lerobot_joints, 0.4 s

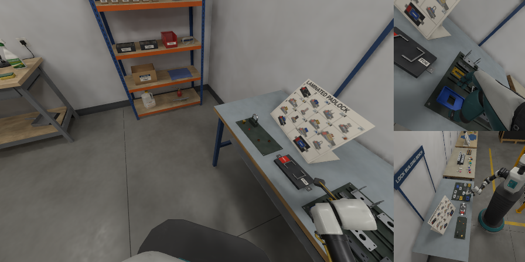R joints -13 32 113 -2 -82 66, 359 -439 50, 0 0 -100, 60 -80 0, 62, tips 15 8 124, 24 86 125, 6 85 125, -10 40 66, -21 39 60. Torso joints 441. Base. Camera 68 16 691, 66 18 -73, 26 -96 0
{"j1.pos": -12.5, "j2.pos": 32.2, "j3.pos": 113.1, "j4.pos": -2.3, "j5.pos": -81.5, "j6.pos": 65.9, "grip.pos": 65, "thumb_x.pos": 15.0, "thumb_y.pos": 8.2, "thumb_z.pos": 124.5, "index_x.pos": 23.5, "index_y.pos": 85.6, "index_z.pos": 125.3, "middle_x.pos": 6.1, "middle_y.pos": 85.3, "middle_z.pos": 125.4, "ring_x.pos": -9.9, "ring_y.pos": 40.2, "ring_z.pos": 66.3, "little_x.pos": -21.2, "little_y.pos": 39.0, "little_z.pos": 59.5, "t1.pos": 441.3, "forward.pos": 0.0, "left.pos": 0.0, "turn_left.pos": 0.0}

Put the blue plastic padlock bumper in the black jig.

{"j1.pos": -12.9, "j2.pos": 32.0, "j3.pos": 112.7, "j4.pos": -2.9, "j5.pos": -80.9, "j6.pos": 66.4, "grip.pos": 65, "thumb_x.pos": 15.1, "thumb_y.pos": 8.4, "thumb_z.pos": 124.4, "index_x.pos": 23.5, "index_y.pos": 85.7, "index_z.pos": 125.3, "middle_x.pos": 6.8, "middle_y.pos": 85.4, "middle_z.pos": 125.4, "ring_x.pos": -9.8, "ring_y.pos": 40.3, "ring_z.pos": 66.7, "little_x.pos": -20.8, "little_y.pos": 38.6, "little_z.pos": 60.1, "t1.pos": 441.3, "forward.pos": 0.1, "left.pos": 0.0, "turn_left.pos": 0.0}
